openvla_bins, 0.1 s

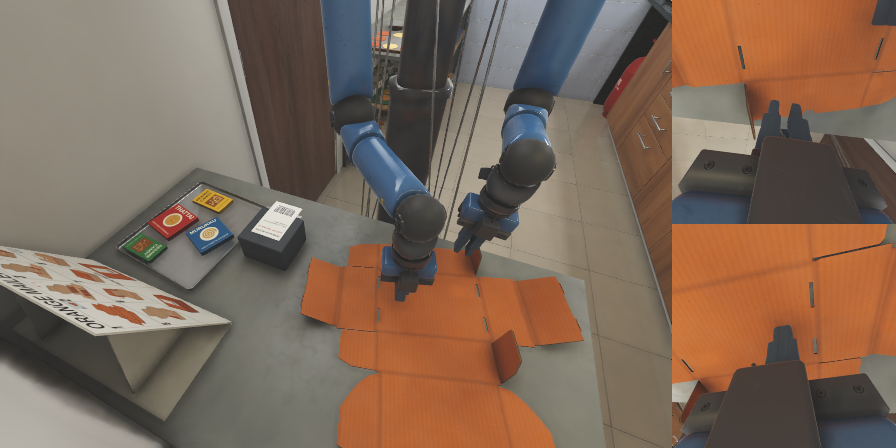R 134 143 638, 2 68 73, -99 -7 9, 0. L 274 48 657, -14 66 74, -94 -33 12, 13. Base. Camera 610, -2 -68 -73

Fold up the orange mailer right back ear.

109 134 119 128 128 128 0 125 132 122 126 149 147 115 128 128 128
